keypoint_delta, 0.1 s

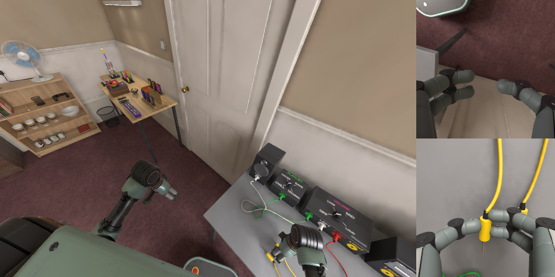R 322 795 96, -2 100 -1, -81 -2 -58, 7, tips 0 -13 127, 12 11 130, -12 11 130. L -189 639 287, 8 99 15, -87 0 50, 27, tips 0 22 130, 12 -22 131, -12 -22 130. Base. Camera 815, 0 70 71, 100 0 0

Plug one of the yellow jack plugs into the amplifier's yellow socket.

R500482500494500495505500503t500517489i500485491m500485491 L500500500504500498496500502t500501500i500500500m500500500 B500500500
